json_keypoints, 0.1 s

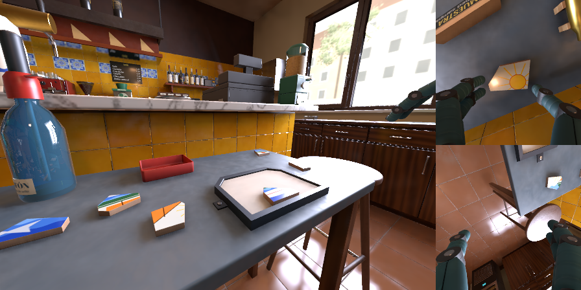R 441 -383 159, 41 -15 -90, 90 24 37, 126, tips 0 -75 146, 12 74 147, -12 74 147. L 367 716 25, -1 1 -100, 1 100 1, 79, tips 0 49 146, 12 -47 147, -12 -47 147. Base. Camera 192 2 186, 98 2 -21, 2 -100 0
{"right": {"points": [391.3, -364.8, 267.0, 375.2, -400.4, 132.1, 506.3, -365.3, 186.3], "thumb": [0.0, -74.9, 145.6], "index": [11.5, 73.7, 146.7], "middle": [-11.5, 73.7, 146.7]}, "left": {"points": [368.2, 715.0, 144.8, 367.5, 765.7, 25.3, 366.8, 666.7, 24.3], "thumb": [0.0, 49.2, 145.9], "index": [11.5, -46.7, 146.7], "middle": [-11.5, -47.0, 146.9]}, "base": [0.0, 0.0, 0.000]}

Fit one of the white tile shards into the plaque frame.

{"right": {"middle": [-11.5, 73.6, 146.8]}, "left": {"points": [368.2, 715.0, 139.8, 367.5, 761.1, 20.3, 366.9, 671.3, 19.4], "thumb": [0.0, 44.2, 145.9], "index": [11.5, -41.7, 146.7], "middle": [-11.5, -43.0, 146.9]}, "base": [-0.1, 0.0, 0.000]}
